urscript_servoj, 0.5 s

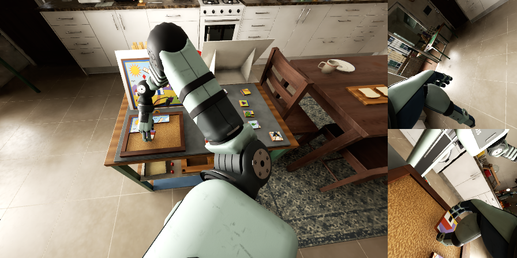R joints 129 9 -16 92 -58 -49 -102, 450 -196 73, 9 6 -99, -54 84 0, 45, tips 13 10 105, 20 68 105, 5 68 105, -9 36 47. L joints 170 63 37 111 75 -8 -42, 453 380 261, 0 0 -100, -99 -15 0, 81, tips 13 10 103, 18 -89 104, 3 -89 105, -11 -90 102. Torso joints 634. Base. Head -53 55. Camera 97 -56 576, 34 -46 -82, -80 -60 0
servoj([2.2526, 0.1521, -0.2872, 1.6131, -1.0181, -0.8549, -1.7754]) # right
rq_move(112) # right
set_thumb([0.013, 0.010, 0.105]) # right
set_index([0.020, 0.068, 0.105]) # right
set_middle([0.005, 0.068, 0.105]) # right
set_ring([-0.009, 0.036, 0.047]) # right
servoj([2.9722, 1.1002, 0.6444, 1.9438, 1.3097, -0.1420, -0.7374]) # left
rq_move(0) # left
set_thumb([0.013, 0.010, 0.103]) # left
set_index([0.018, -0.089, 0.104]) # left
set_middle([0.003, -0.089, 0.105]) # left
set_ring([-0.011, -0.090, 0.102]) # left
set_torso([0.634])
set_base([0.000, 0.000, 0.0000])
set_head([-0.9302, 0.9602])

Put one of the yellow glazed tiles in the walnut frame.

servoj([2.0065, 0.1751, 0.0103, 1.1561, -1.0141, -1.0898, -1.6117]) # right
rq_move(159) # right
set_thumb([0.014, 0.024, 0.103]) # right
set_index([0.019, 0.062, 0.105]) # right
set_middle([0.006, 0.061, 0.104]) # right
servoj([2.9755, 1.1023, 0.6445, 1.9461, 1.3123, -0.1424, -0.7372]) # left
set_base([0.000, 0.000, 0.0002])
set_head([-0.9272, 0.9601])
